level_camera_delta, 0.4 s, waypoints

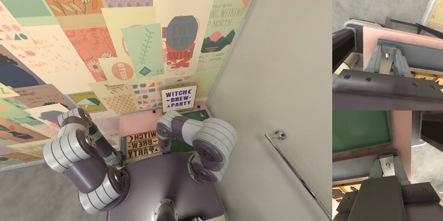R -6 865 222, 0 100 0, 20 0 -98, 30. L -313 866 158, 0 100 0, -20 0 98, 30. Base. Head -12 54. Camera 892, 0 81 58, 100 0 0

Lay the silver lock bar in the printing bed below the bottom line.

R500500500500500500515 L500500500500500500515 B500500500
